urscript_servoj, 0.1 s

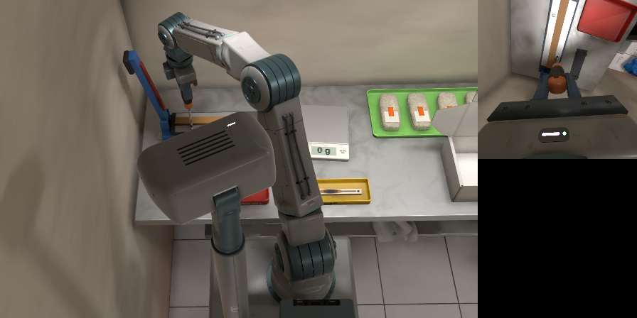R joints -14 34 25 83 -15 65 -69, 550 290 1102, 1 1 -100, -94 -35 -1, 31. Torso joints 588. Base. Camera -448 110 2315, 54 2 -84, 0 -100 -3
servoj([-0.2377, 0.5928, 0.4437, 1.4568, -0.2614, 1.1354, -1.2067])
rq_move(183)
set_torso([0.588])
set_base([0.000, 0.000, 0.0000])

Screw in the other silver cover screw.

servoj([-0.1605, 0.6133, 0.5613, 1.4622, -0.3297, 1.1428, -1.6640])
rq_move(205)
set_base([0.000, 0.000, -0.0001])
